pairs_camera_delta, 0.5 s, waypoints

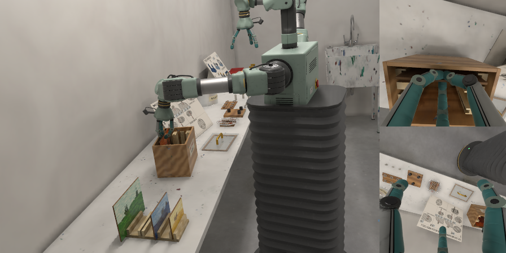R 319 -458 2023, 13 93 34, -47 36 -81, 142, tips 0 -82 147, 71 41 147, -71 41 147. L -129 45 1752, -6 93 37, -41 -36 84, 0, tips 0 7 145, 6 -1 145, -9 -6 146. Base. Camera 786, -13 -93 -34

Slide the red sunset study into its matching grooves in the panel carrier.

R: position x=-1 y=+0 z=+0 rotation rx=+0.1 ry=+0.0 rz=+0.0 | L: position x=+2 y=+14 z=+5 rotation rx=+0.7 ry=-1.3 rz=+3.2 grip=-1 thumb thumb_x=+0 thumb_y=-5 thumb_z=-3 index index_x=-7 index_y=+3 index_z=-4 middle middle_x=+8 middle_y=+5 middle_z=-4 | base forward=+0 left=+0 turn_left=+0.0
